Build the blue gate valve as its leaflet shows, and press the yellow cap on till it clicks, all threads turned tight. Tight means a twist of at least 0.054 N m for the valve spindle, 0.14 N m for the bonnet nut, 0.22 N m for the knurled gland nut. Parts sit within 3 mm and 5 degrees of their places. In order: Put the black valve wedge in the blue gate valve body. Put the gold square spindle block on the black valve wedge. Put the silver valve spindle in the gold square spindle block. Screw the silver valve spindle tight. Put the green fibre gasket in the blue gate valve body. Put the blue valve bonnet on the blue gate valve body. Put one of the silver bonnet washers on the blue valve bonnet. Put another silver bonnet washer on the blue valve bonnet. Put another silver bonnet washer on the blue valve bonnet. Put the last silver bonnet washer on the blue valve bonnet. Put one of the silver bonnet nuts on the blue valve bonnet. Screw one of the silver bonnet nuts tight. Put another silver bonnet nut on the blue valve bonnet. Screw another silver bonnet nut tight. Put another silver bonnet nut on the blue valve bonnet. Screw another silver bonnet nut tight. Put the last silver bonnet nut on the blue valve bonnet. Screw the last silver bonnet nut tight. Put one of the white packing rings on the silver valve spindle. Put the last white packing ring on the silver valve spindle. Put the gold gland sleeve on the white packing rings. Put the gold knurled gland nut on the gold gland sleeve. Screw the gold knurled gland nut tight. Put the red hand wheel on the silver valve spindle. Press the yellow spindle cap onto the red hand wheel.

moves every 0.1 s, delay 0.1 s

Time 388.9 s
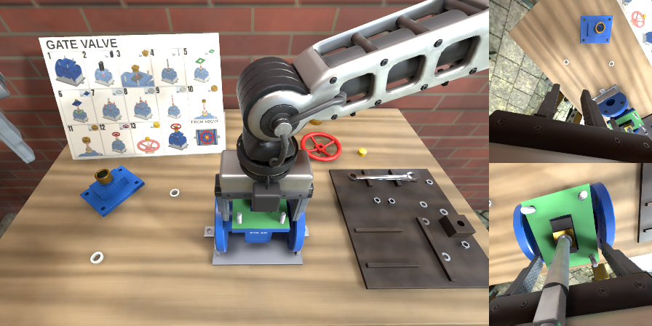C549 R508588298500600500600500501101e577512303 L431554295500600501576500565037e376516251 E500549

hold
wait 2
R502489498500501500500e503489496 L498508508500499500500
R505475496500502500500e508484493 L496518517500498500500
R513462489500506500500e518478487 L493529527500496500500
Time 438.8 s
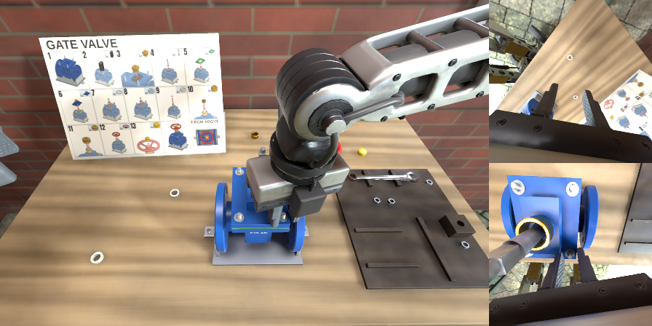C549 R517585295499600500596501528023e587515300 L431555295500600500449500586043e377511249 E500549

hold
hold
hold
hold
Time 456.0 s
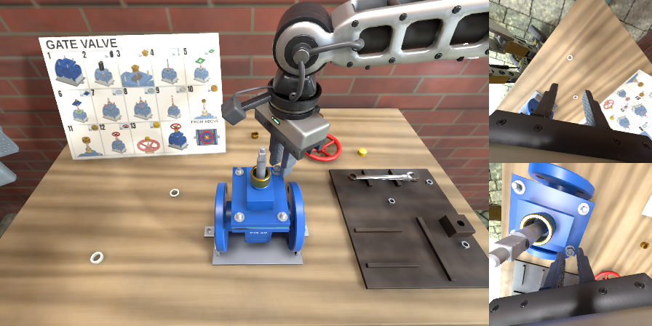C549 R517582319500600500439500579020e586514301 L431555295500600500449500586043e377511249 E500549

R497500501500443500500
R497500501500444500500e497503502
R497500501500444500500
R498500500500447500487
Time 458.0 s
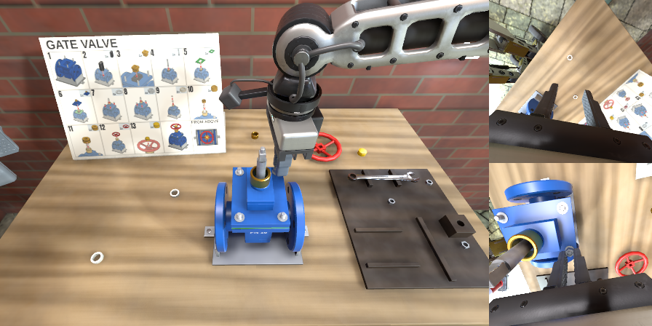C549 R518583318500600500490500599012e586513300 L431555295500600500449500586043e377511249 E500549

hold
hold
R500500501500477500510
R500500502500454500508e499503501
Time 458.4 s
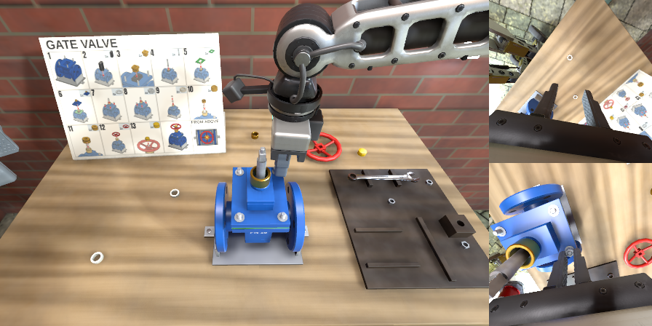C549 R518583318500600500509500600012e586513300 L431555295500600500449500586043e377511249 E500549

R499500503500444500500
R499500502500443500500
R499500502500444500500
R498500502500444500500e497504502
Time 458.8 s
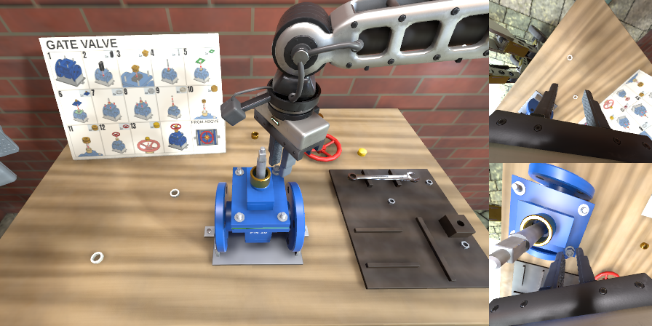C549 R517583319500600500439500579020e586515301 L431555295500600500449500586043e377511249 E500549

R497500501500443500500
R497500501500443500500
R498500500500444500500
R498500500500448500487e498501501
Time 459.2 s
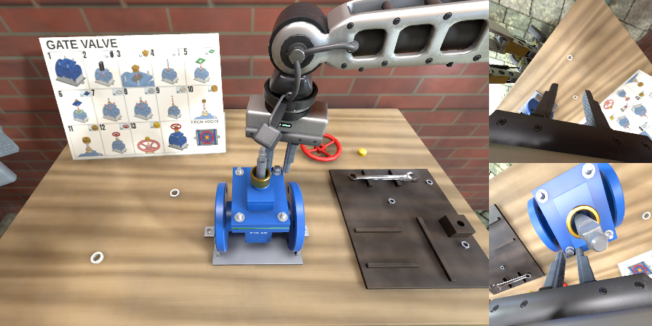C549 R516583319500600500402500518020e586517302 L431555295500600500449500586043e377511249 E500549

R498501500500467500500
R499500500500488500500
hold
R500500500500504500500
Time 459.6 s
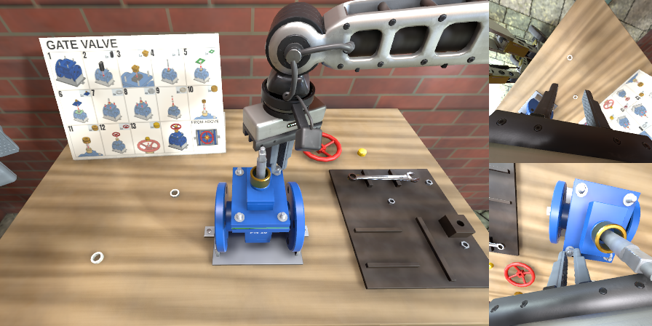C549 R516583319500600500409500459012e585518302 L431555295500600500449500586043e377511249 E500549

R501500500500523500500
R502500500500544500500
R503500500500554500500
R503500500500556500500
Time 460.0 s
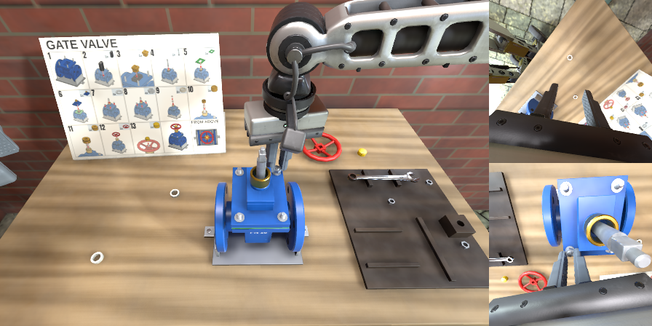C549 R516583319500600500400500491012e585517302 L431555295500600500449500586043e377511249 E500549

R503500499500557500500e501493498
R502500499500557500500
R502500498500556500500
R502500498500556500500
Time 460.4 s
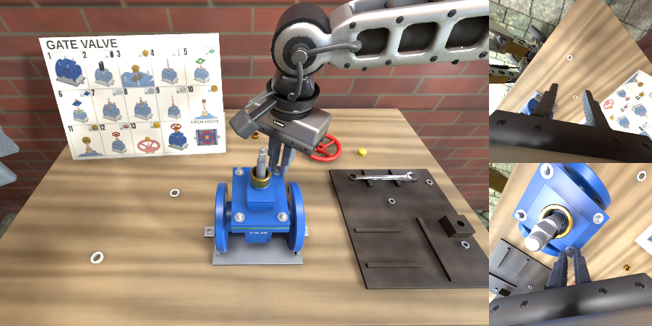C549 R517583319500600500426500568012e586515301 L431555295500600500449500586043e377511249 E500549

R501500497500557499500
R501500497500553499500e498492499
R501500498500533500500
R500500499500508500510
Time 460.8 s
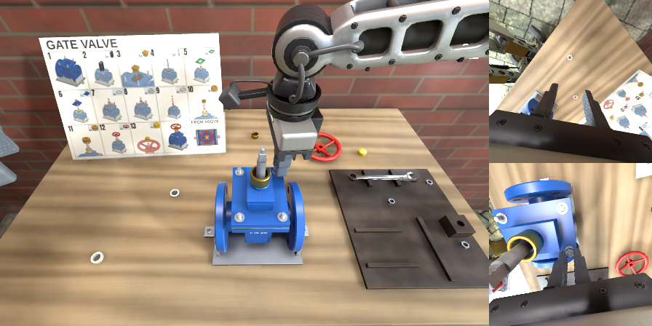C549 R517583318500600500499500600012e586513300 L431555295500600500449500586043e377511249 E500549

R500500501500479500508
R500500502500456500500
R500500503500445500500
R499500503500443500500e499503501
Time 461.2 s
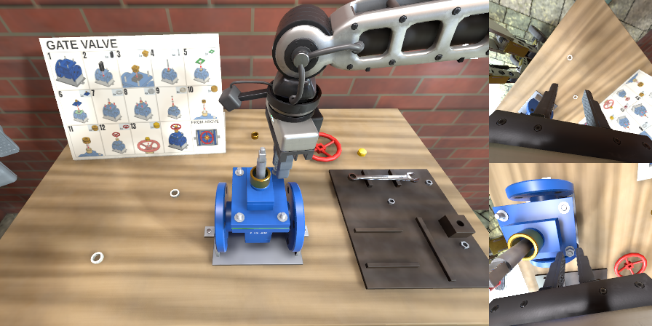C549 R518583318500600500477500597020e586514301 L431555295500600500449500586043e377511249 E500549

R498500502500444500500
R497500501500444500500
R498500501500443500500
R498500501500443500500
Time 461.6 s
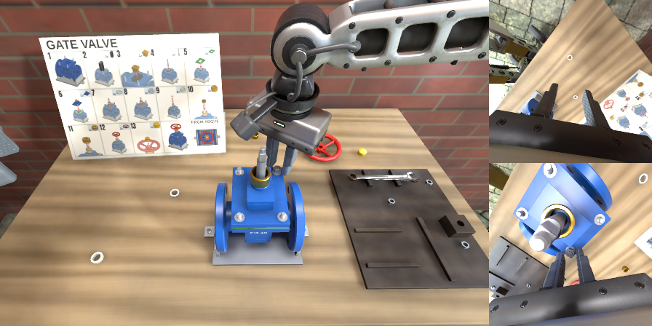C549 R517583319500600500418500557020e586516301 L431555295500600500449500586043e377511249 E500549

R497500500500444500500e497504502
R497500500500448500487
R498500500500467500500
R499501500500487500500
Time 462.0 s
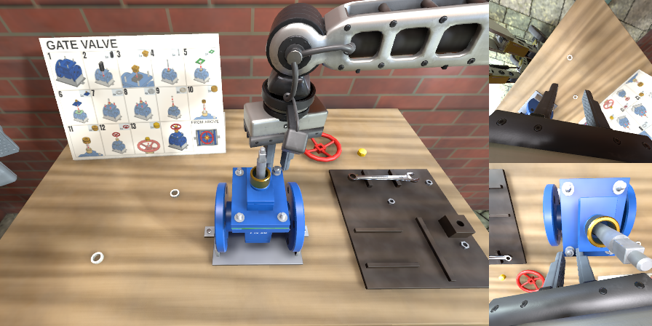C549 R516583319500600500405500469013e585518302 L431555295500600500449500586043e377511249 E500549

hold
R500501500500504500500
R501500500500524500500
R502500500500545500500e502493498
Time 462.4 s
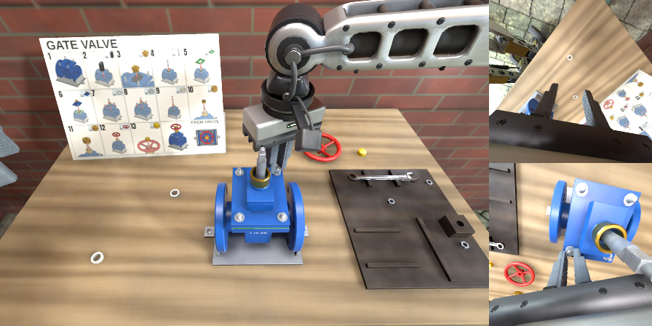C549 R516583319500600500409500458012e585519302 L431555295500600500449500586043e377511249 E500549

R503500500500555500500
R503500499500556500500
R503500499500556500500
R502500498500556500500
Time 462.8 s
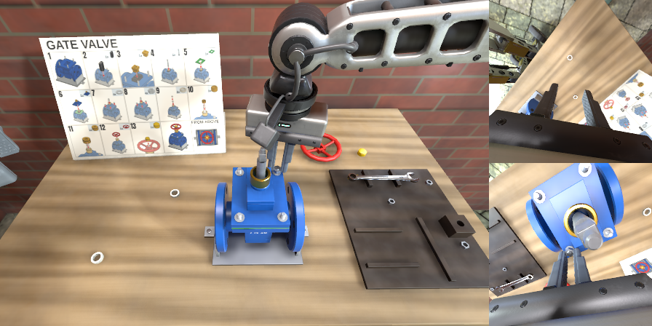C549 R517583319500600500405500532012e586517301 L431555295500600500449500586043e377511249 E500549

R502500498500557500500e501493498
R502500497500557500500
R501500497500556500500
R501500497500552500500
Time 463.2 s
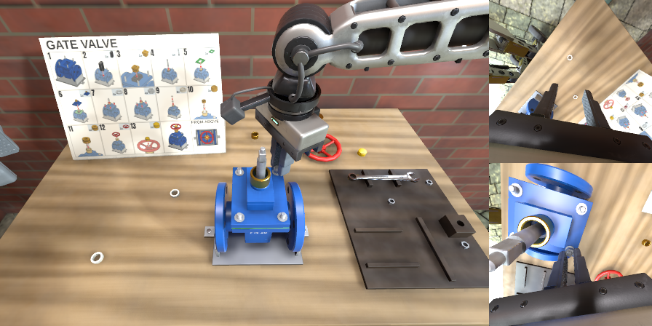C549 R517583319500600500460500592012e586514301 L431555295500600500449500586043e377511249 E500549

R500500498500533500500
R500500499500509500510e500496499
R500500501500479500508
R500500502500456500500
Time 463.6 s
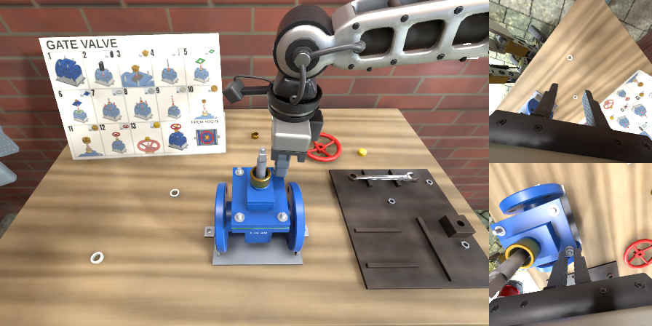C549 R518583318500600500508500600017e586513300 L431555295500600500449500586043e377511249 E500549

R499500503500445500500
R499500503500443500500e498505502
R498501502500444499500
R498500502500444500500
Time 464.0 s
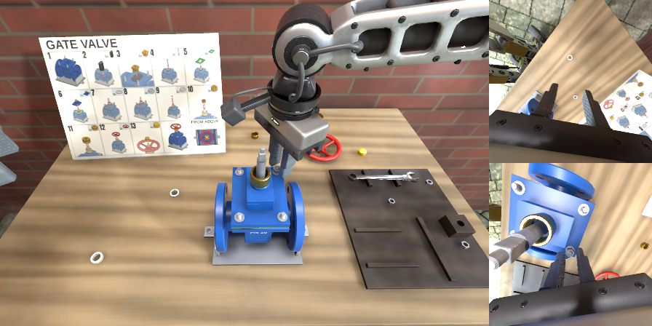C549 R517583319500600500448500585020e586515301 L431555295500600500449500586043e377511249 E500549

R498500501500443500500
R498500501500443500500e499503501
R497500500500444500500
R497500500500448500487
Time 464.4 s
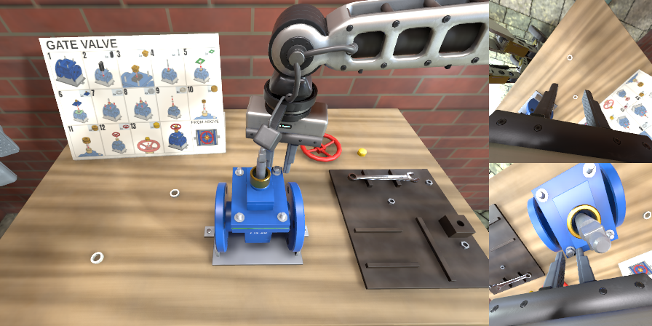C549 R516583319500600500400500507020e585518302 L431555295500600500449500586043e376511249 E500549

R499500500500467500500
R500500500500488500500
R500500500500498500500
hold
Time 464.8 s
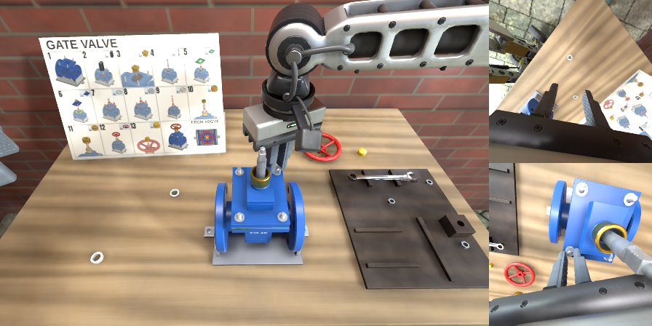C549 R516583319500600500409500459012e585519302 L431555295500600500449500586043e377511249 E500549

hold
R501500500500524500500
R502500500500547500500e500495499
R503500500500555500500
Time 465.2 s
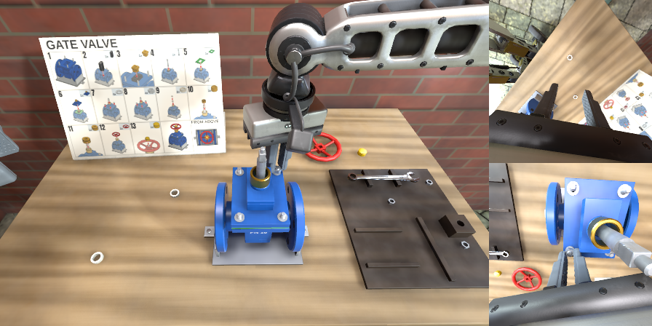C549 R516583319500600500402500481012e585519302 L431555295500600500449500586043e377511249 E500549

R503500499500556500500
R503500499500556500500e501493498
R502500498500556500500
R502500498500557500500
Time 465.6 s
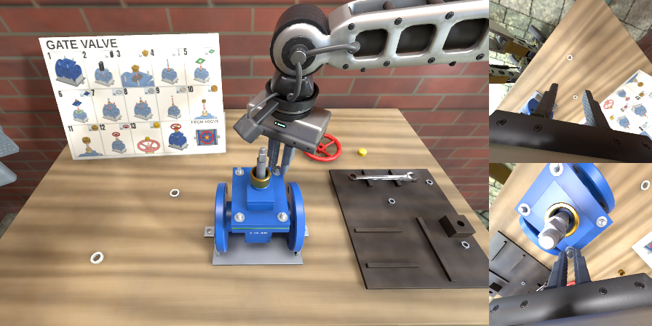C549 R517583319500600500419500559012e586516301 L431555295500600500449500586043e377511249 E500549

R502500497500557500500
R501500497500556500500
R501500497500552500500e498493499
R500500498500533500500
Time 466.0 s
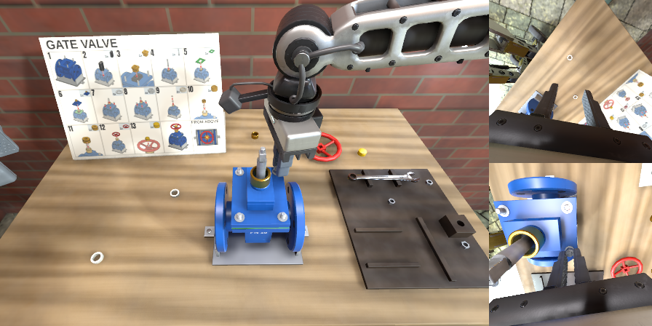C549 R518583318500600500490500599012e586514301 L431555295500600500449500586043e377511249 E500549

R500500499500509500510
R500500501500479500508
R500500502500456500500
R499500503500445500500
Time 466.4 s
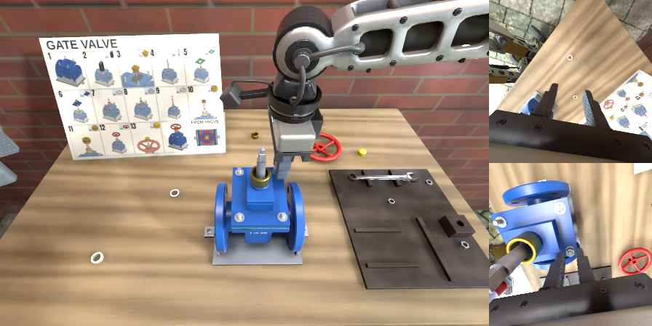C549 R518583318500600500496500600020e586514301 L431555295500600500449500586043e377511249 E500549

R499500503500444500500e499503501
R498500502500444500500
R498499502500443500500
R498500501500443499500
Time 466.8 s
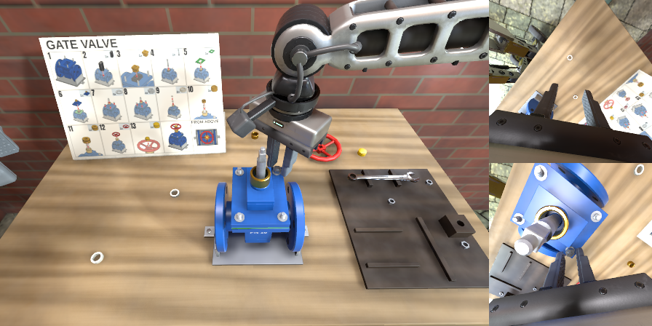C549 R517583319500600500418500557020e586516301 L431555295500600500449500586043e377511249 E500549

R498501501500444500500
R497500500500444500500e499502501
R498500500500447500487
R498500499500466500500
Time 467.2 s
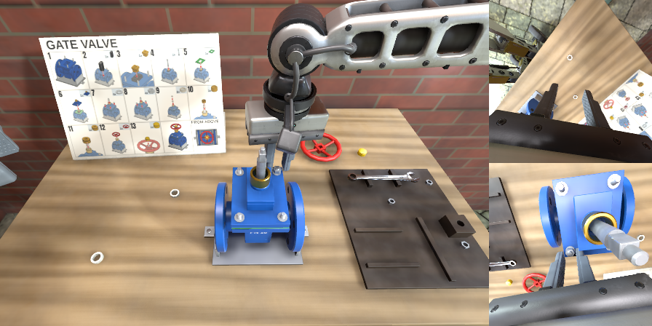C549 R516583319500600500401500487020e585518302 L431555295500600500449500586043e377511249 E500549

hold
hold
R500500500500504500500
R501500500500523500500
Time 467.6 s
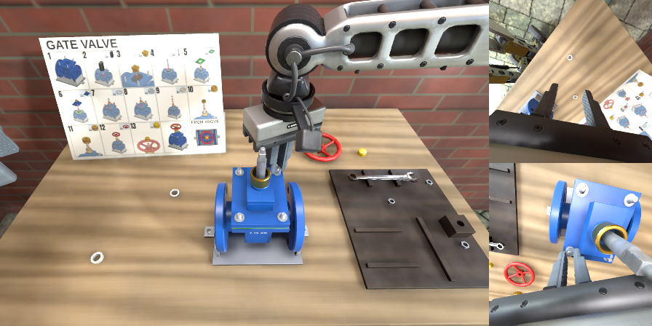C549 R516583319500600500409500459012e585519302 L431555295500600500449500586043e377511249 E500549

R502500501500544500500
R503500500500555500500
R503500500500557500500e501493498
R503500499500556500500
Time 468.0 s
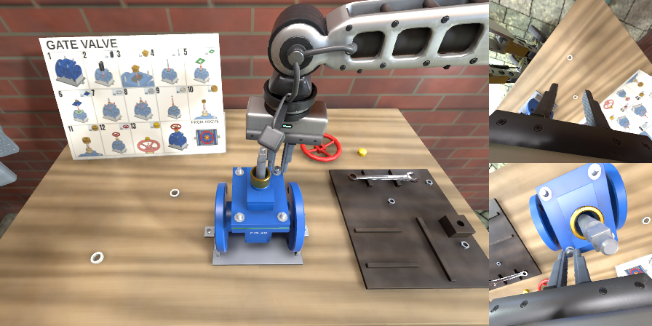C549 R516583319500600500402500522012e586518302 L431555295500600500449500586043e377511249 E500549

R502500499500556500500
R502500498500556500500
R502500498500557500500e501492498
R501500497500557500500
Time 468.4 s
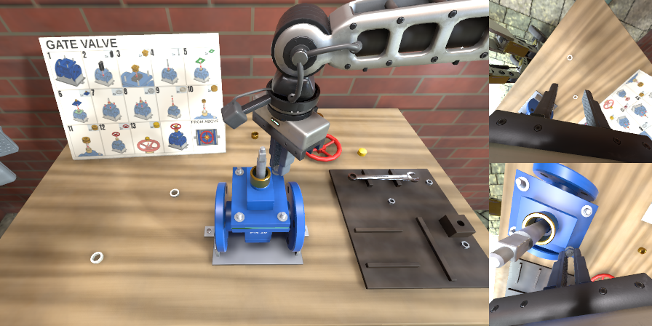C549 R517583319500600500442500581012e586515301 L431555295500600500449500586043e377511249 E500549

R501500497500552500500
R501500498500533500500
R501500499500509500510
R501500501500479499508
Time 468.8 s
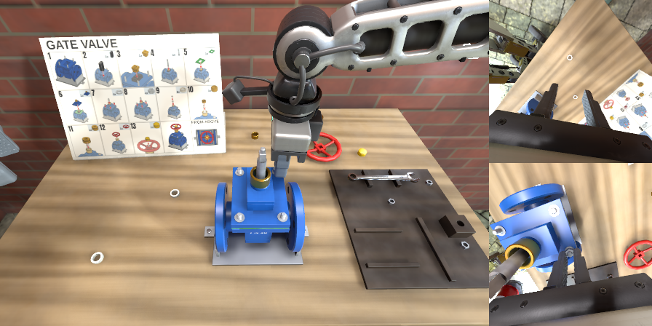C549 R517583318500600500509500600012e586513300 L431555295500600500449500586043e377511249 E500549

R500500502500455499500
R499500503500445500500e500504501
R499500502500443500500
R498500502500443500500
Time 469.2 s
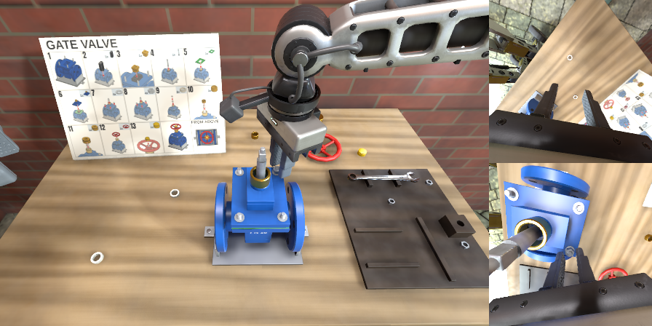C549 R517583319500600500448500585020e586515301 L431555295500600500449500586043e377511249 E500549

R498500502500444500500
R497500501500444500500
R498500500500444500500e498502501
R497500500500443500500
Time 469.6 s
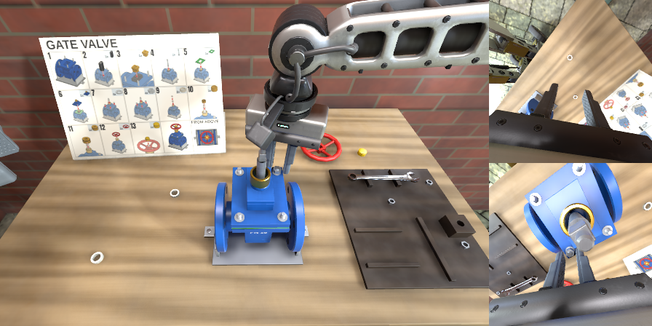C549 R516583319500600500402500518020e586518302 L431555295500600500449500586043e377511249 E500549

R498500500500447500487
R499500500500467500500
R499501500500488500500
hold
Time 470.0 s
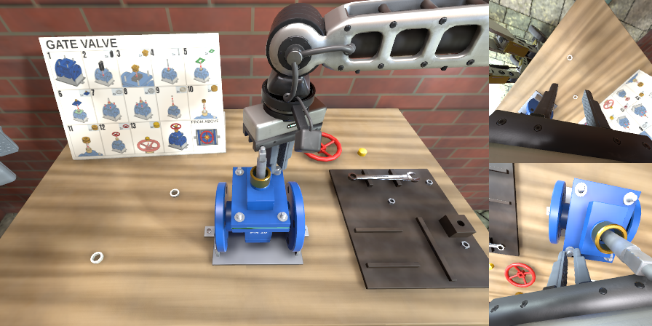C549 R516583319500600500408500460012e585519302 L431555295500600500449500586043e377511249 E500549

R500500500500504500500
R501500500500524500500
R502500500500544500500e501495499
R503500500500554500500
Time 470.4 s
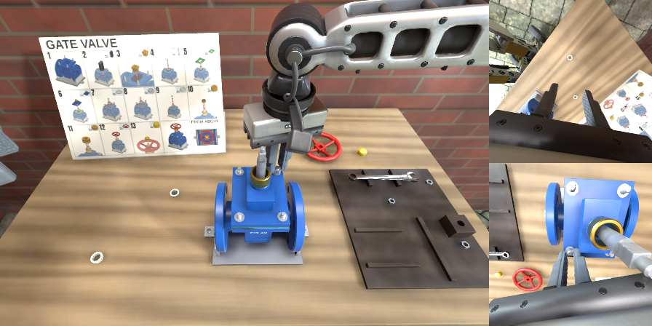C549 R516583319500600500402500481012e585519302 L431555295500600500449500586043e377511249 E500549

R503500500500556500500
R503500499500557500500e501494498
R502500499500557500500
R502500498500556500500
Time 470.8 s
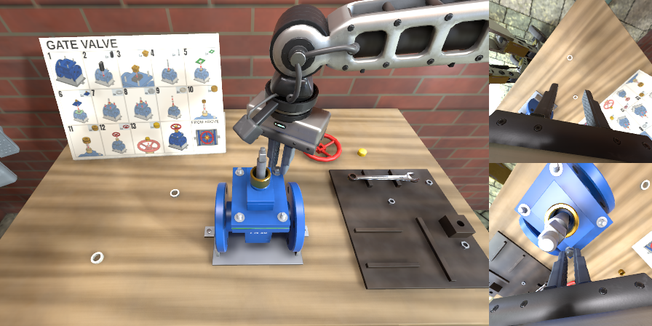C549 R517583319500600500420500560012e586516301 L431555295500600500449500586043e377511249 E500549

R502500498500556500500
R501500497500557500500e501492498
R501500497500553500500
R501500498500533500500
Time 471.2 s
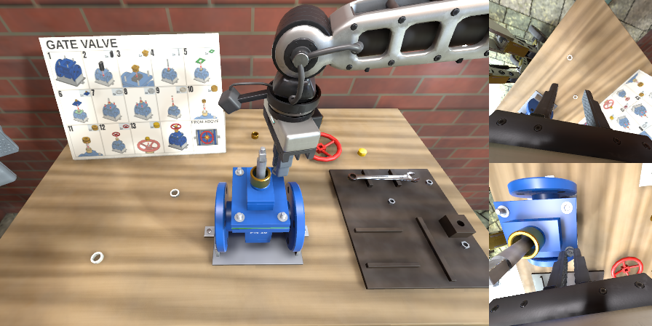C549 R517583318500600500490500600012e586514301 L431555295500600500449500586043e377511249 E500549

R501500499500512500500
hold
hold
R500500501500476500510
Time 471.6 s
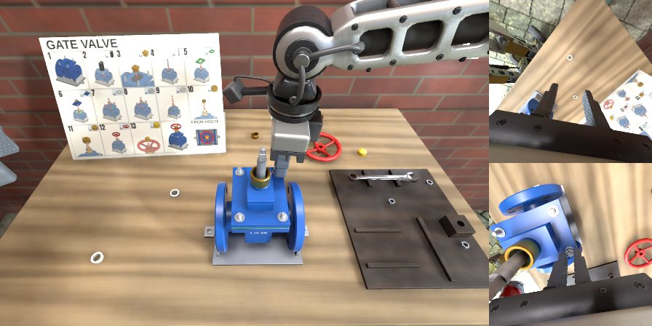C549 R518583318500600500510500599012e586513300 L431555295500600500449500586043e377511249 E500549

R500500502500453500508
R500500502500444500500
R499501502500444500500e499503501
R498500502500443500500
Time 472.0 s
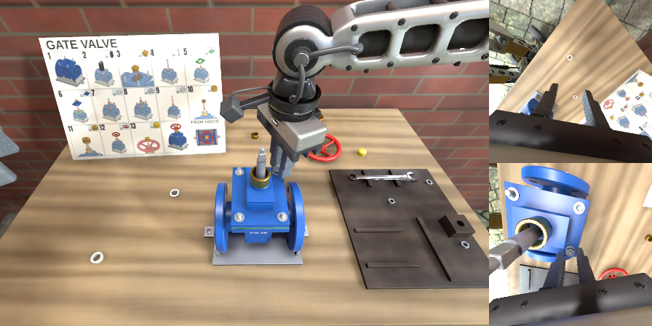C549 R517583319500600500448500585020e586516301 L431555295500600500449500586043e377511249 E500549

R497499502500443500500
R498500502500444500500
R498501501500444500500
R497500500500443500500e499502501
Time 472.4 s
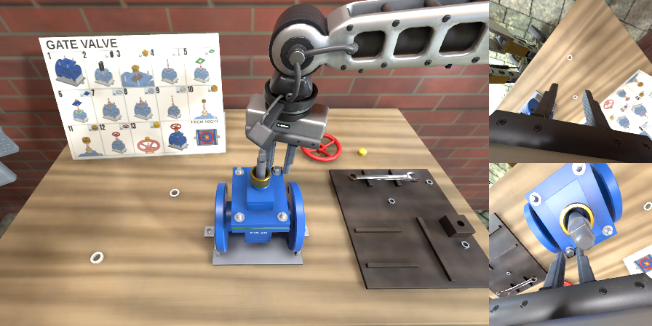C549 R517583319500600500404500529020e586517302 L431555295500600500449500586043e377511249 E500549

R497500499500447500487
R498500500500467500500
R499500500500488500500
hold
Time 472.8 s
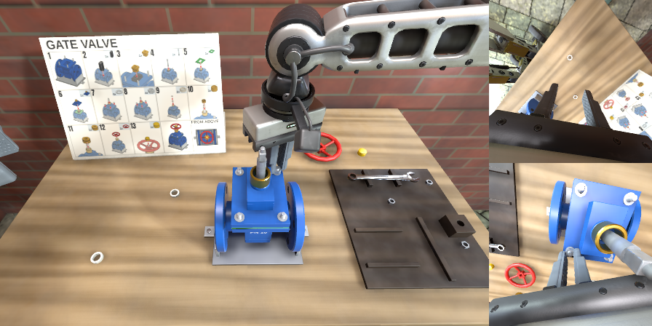C549 R516583319500600500409500459012e585519302 L431555295500600500449500586043e377511249 E500549

R500500500500504500500
R501500501500523500500
R502500501500544500500
R503500500500555500500
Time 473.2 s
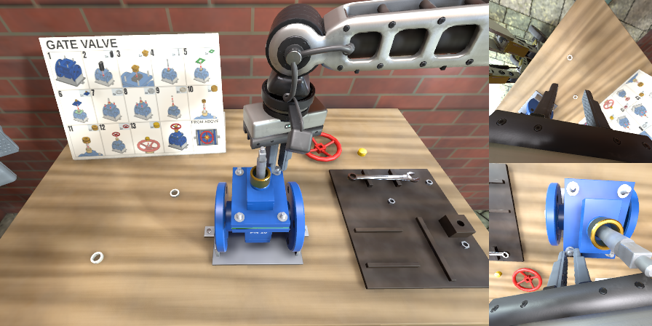C549 R516583319500600500402500480012e585519302 L431555295500600500449500586043e377511249 E500549

R503500500500556500500e501492498
R503500499500556500500
R502500499500557500500
R502500498500557500500
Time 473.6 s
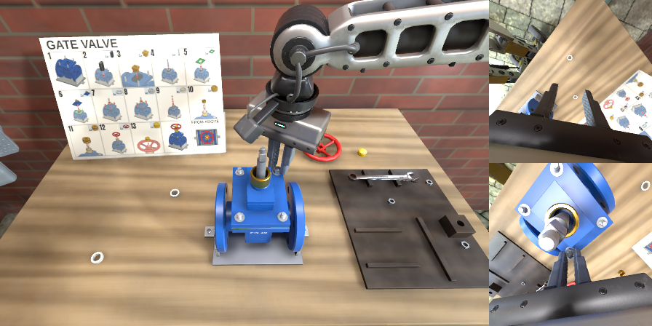C549 R517583319500600500419500559012e586516301 L431555295500600500449500586043e377511249 E500549

R502500498500556500500
R502500498500556499500e499493499
R501500498500553499500
R501500498500533500500
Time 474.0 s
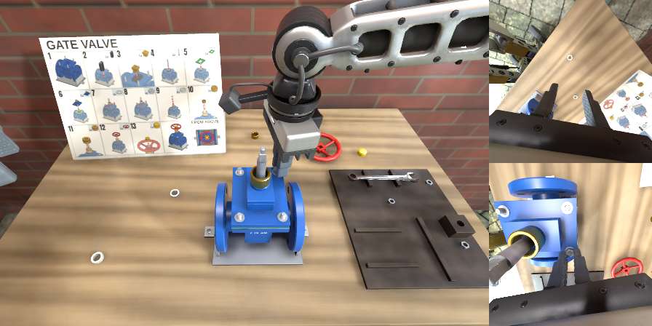C549 R517584318500600500490500599012e586515301 L431555295500600500449500586043e377511249 E500549

R501500499500508500510
R501500501500479500508
R500500502500456500500
R499500503500445500500e499504501
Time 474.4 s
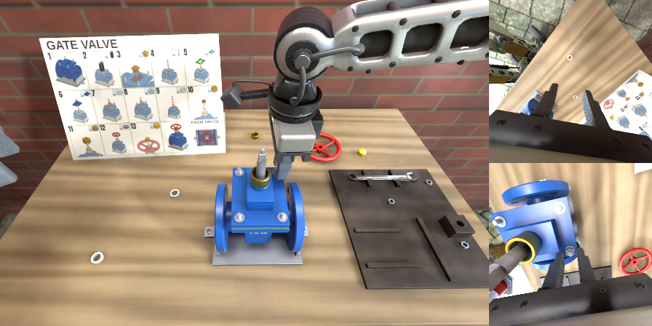C549 R518583318500600500487500599020e586514301 L431555295500600500449500586043e376511249 E500549

R498501502500444500500
R498500502500444500500
R498500502500443500500
R498500501500443500500e497504502
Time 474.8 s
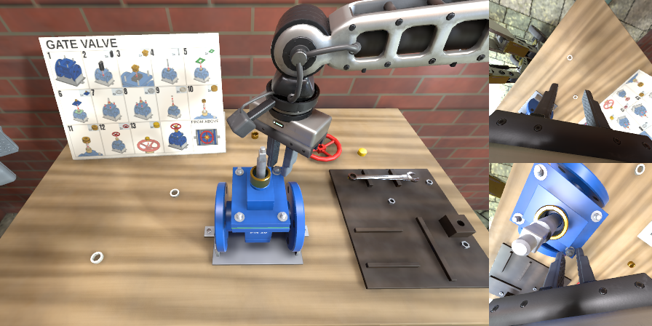C549 R517583319500600500418500557020e586516301 L431555295500600500449500586043e377511249 E500549

R497500500500444500500
R497500500500444500500
R498500500500447500487
R499500500500467500500e500499500
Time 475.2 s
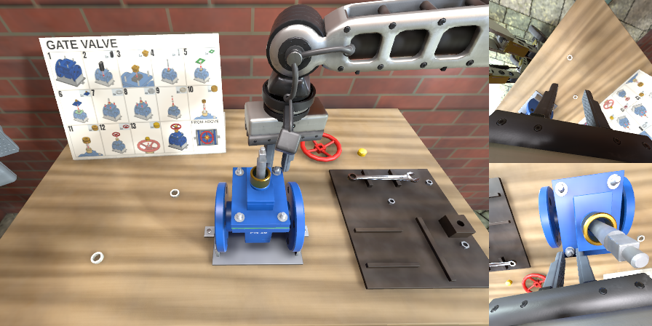C549 R516583319500600500401500487020e585519302 L431555295500600500449500586043e377511249 E500549

R499500500500488500500
R500500500
R500500500500504500500
R501500500500523500500
